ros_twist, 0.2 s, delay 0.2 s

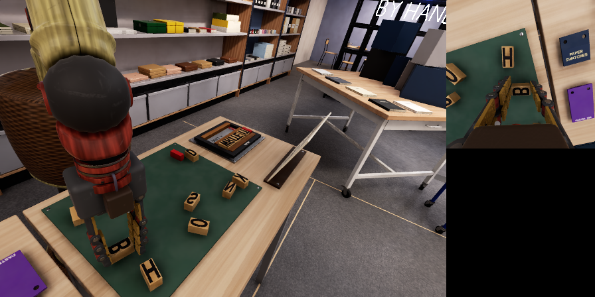R 539 -383 36, 0 0 -100, -50 -87 0, 41. Base. Camera 745 -567 411, -21 82 -53, 94 32 12

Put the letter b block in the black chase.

twist: {linear: {x: 0.002, y: 0.006, z: 0.062}, angular: {x: 0.00, y: 0.00, z: 0.02}}
gripper: {position: 0.037}
cmd_vel: {linear: {x: 0.000, y: 0.000}, angular: {z: 0.00}}
